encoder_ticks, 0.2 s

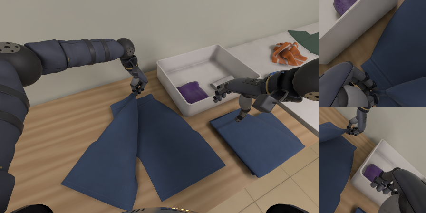R joints 93 79 -83 142 76 -66 39, 392 -215 1033, 0 0 -100, 88 48 0, 72, tips 15 3 124, 21 90 126, 4 90 125, -12 91 122, -27 91 109. L joints 93 20 -112 66 105 -63 -23, 599 123 884, -20 43 -88, -37 80 47, 0, tips 16 -46 122, 20 -58 126, 4 -54 124, -12 -50 122, -28 -52 109. Torso joints 688. Base. Head 0 53. Camera 124 0 1392, 61 0 -80, 0 -100 0
3102,2946,1106,3666,2909,1299,2490,72,15,3,124,21,90,126,4,90,125,-12,91,122,-27,91,109,3108,2276,768,2804,3248,1327,1787,0,16,-46,122,20,-58,126,4,-54,124,-12,-50,122,-28,-52,109,688,0,0,2048,2047,2648

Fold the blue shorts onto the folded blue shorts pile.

3102,2946,1106,3666,2909,1299,2490,72,15,3,124,21,90,126,4,90,125,-13,91,122,-28,93,109,3084,2221,767,2733,3247,1307,1777,0,18,-69,110,20,-39,118,5,-48,121,-12,-50,122,-28,-52,109,688,0,0,2048,2047,2649
